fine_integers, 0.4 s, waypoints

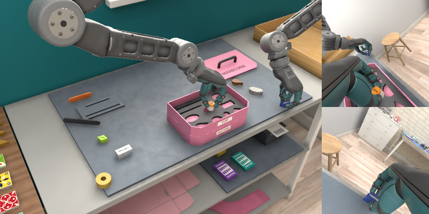R -120 -189 804, 0 -1 -100, -100 0 0, 16, tips 15 32 124, 23 63 125, 6 63 125, -11 43 56. L -66 119 889, -2 0 -100, 22 98 -1, 13, tips 14 -32 124, 24 -59 126, 6 -61 125, -10 -43 56. Base. Camera -688 683 1560, 66 -40 -64, -52 -86 0
-12026,-18914,80447,22203,-22098,67,1567,1469,3198,12426,2341,6267,12499,592,6263,12521,-1077,4299,5571,-6641,11877,88870,-3435,-31040,95,1316,1385,-3210,12391,2370,-5911,12576,631,-6140,12491,-991,-4289,5561,0,0,0

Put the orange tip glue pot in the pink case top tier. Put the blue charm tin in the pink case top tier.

-12025,-18919,80441,22208,-22106,64,77,1531,4486,12034,2268,5712,12336,596,5671,12252,-1081,4307,5574,-7465,5999,86914,-527,-31219,101,0,1582,-4502,11995,2238,-5185,12351,611,-5689,12306,-986,-4204,5625,-2,-11,0
